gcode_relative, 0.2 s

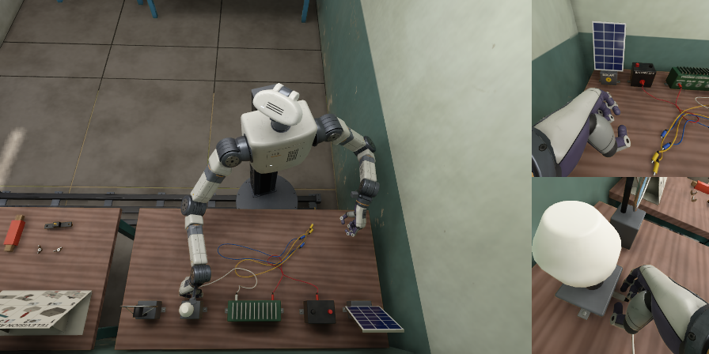R 540 -542 33, 39 13 -91, -29 -92 -26, 11, tips 17 28 106, 18 66 108, 6 43 74, -10 40 66, -21 39 59. L 463 195 179, 2 -62 -78, -100 -4 0, 11, tips 17 -29 106, 18 -65 108, 6 -43 74, -10 -40 66, -22 -39 60. Base. Camera 679 -295 1518, -38 15 -91, 30 95 4

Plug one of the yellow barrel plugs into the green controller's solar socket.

T1 G91 G1 X-12.0 Y13.2 Z9.7 A-0.4 B-0.4 C4.8 S11.7
T2 G91 G1 X0.0 Y0.0 Z0.0 A0.0 B0.0 C0.0 S11.0
